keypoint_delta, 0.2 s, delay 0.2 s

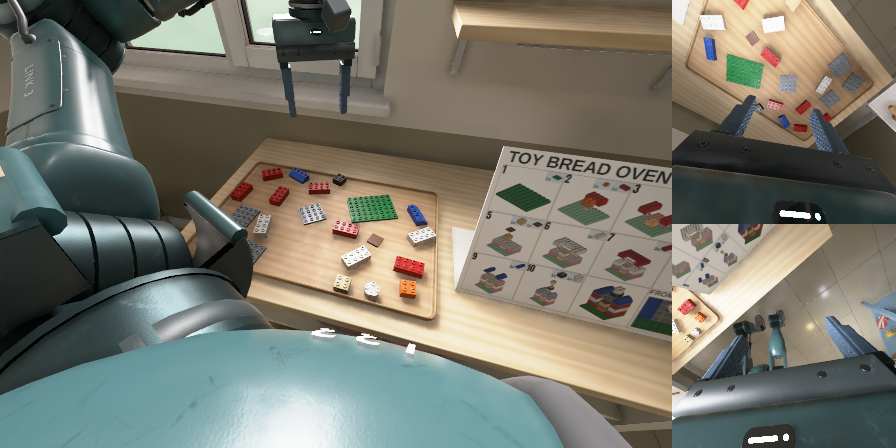R 438 167 33, 0 100 0, 77 0 -64, 110. L -31 178 435, 0 100 0, -99 0 -16, 76. Base. Head 40 48. Camera 496, 0 74 67, 100 0 0

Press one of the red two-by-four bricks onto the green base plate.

R500500500 L404535551510499466484500536
